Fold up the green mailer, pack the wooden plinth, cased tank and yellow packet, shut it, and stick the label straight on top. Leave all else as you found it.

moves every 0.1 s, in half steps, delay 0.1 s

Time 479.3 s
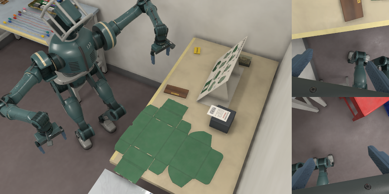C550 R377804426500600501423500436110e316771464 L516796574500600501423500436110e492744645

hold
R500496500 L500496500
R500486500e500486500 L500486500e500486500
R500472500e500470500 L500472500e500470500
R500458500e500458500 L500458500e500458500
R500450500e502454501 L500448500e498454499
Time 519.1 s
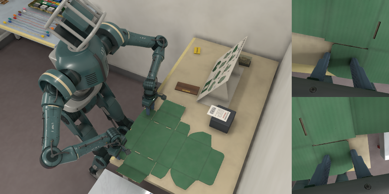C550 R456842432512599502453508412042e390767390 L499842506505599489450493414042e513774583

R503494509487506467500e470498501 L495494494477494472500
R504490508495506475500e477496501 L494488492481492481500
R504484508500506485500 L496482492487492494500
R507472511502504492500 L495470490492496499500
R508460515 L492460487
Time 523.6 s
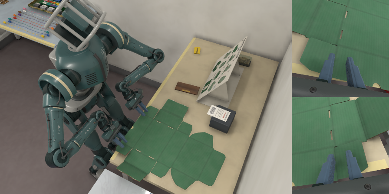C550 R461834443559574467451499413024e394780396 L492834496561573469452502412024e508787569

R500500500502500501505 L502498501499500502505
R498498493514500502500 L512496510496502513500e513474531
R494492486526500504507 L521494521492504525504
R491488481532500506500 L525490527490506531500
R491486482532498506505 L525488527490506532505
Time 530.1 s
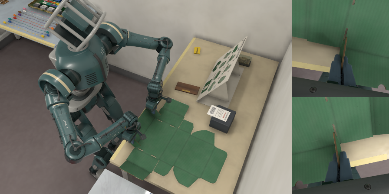C550 R473829444495600503449500414003e417766395 L505829495494600504450501413002e520764566

R510508495520502536500 L510504495521500534500
R510512495520502536500 L510506495521500534500
R509514497520500536500 L510508495521500534500
R508516496520500536500 L510510495521500534500
R507518498520500536500 L509512497521500534500
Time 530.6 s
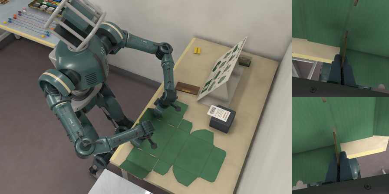C550 R476829443464591521449500414003e427767401 L507830493463590521450500413002e519766555

R507520498521500534500 L508514496521500534500
R507522498519500533500 L509516497521500532500
R507522498519500533500 L510518495519500531500
R505522497516500530500 L508518496518500529500
R497514501503500509500e516496516 L500508500505500506500
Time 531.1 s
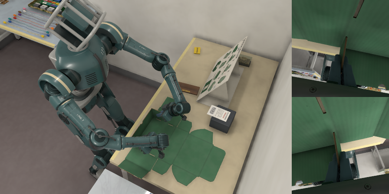C550 R479831441438570536449500414003e440771414 L510832492437569535451499413002e514770538

R490504505488500484500e472478456 L492498504490500480500
R484500510479500468500e446474431 L489494507481498467500e537480581
R482500509479500466500e444478438 L487492508479500466500
R482502509481500469500 L487494508479500466500
R482502509479500468500 L487494508479500466500
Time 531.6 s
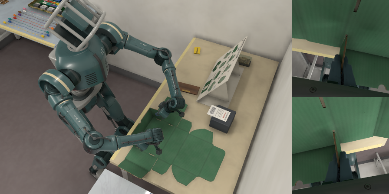C550 R477830443452583528450500414003e435766407 L508830493452583528450500413002e517767546

R482502509479500468500 L487496508479500468500
R482504509481502469512 L487496508481500469512
R483504507481502469500e457502476 L489498509481500469500
R481502507481500469522 L490498512481500469524
R484498505482500471500 L490496512482500471500
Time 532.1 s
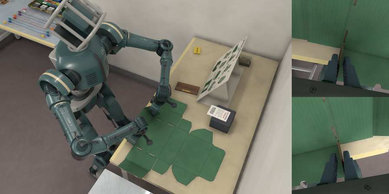C550 R473830445479597512449500414018e424763398 L505830496480597513450501413017e520764561

R489498501485500474510 L493498508484500476511
R521500481489500482500 L526498489488500484500
R556498461495500490505 L563496466494500492505e505486485
R581496448497500495500 L586496454497500495500e506484468
R583498442497500495500 L586498454497500495500
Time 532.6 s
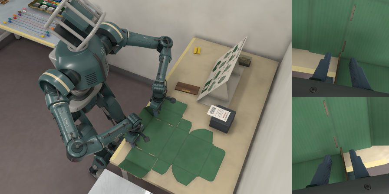C550 R479829440496600502449500414038e420763395 L512829493497600503450501413038e521762565

R574500438499498496500 L589500463495500496500
R564504430502498494500 L592504475494500500500
R556510423506500494500 L593512485492502504500
R548514421508498494503e507498504 L592516494491502503503
R545516418508498494500e512500508 L594518500491502503500
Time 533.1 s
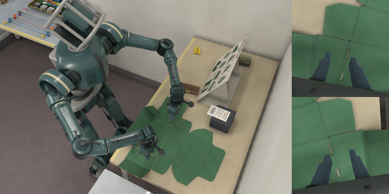C550 R497830422501600505450504414038e425762398 L536830486496600498450496414038e521761559

R542514421508498494500e515502511 L590516499490502505500
R527512448506500495500 L559510500
hold
R501500498
L500498500
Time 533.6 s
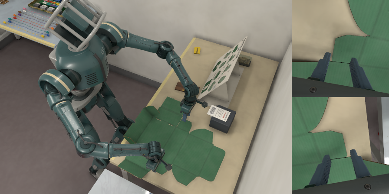C550 R504833409504599510451511414041e429762400 L551832487493599492449490415041e520762555

hold
hold
hold
R506526500500498500500 L501526498500498500500
R513548500 L501552496
R511552504500498500500 L499554496500498500500
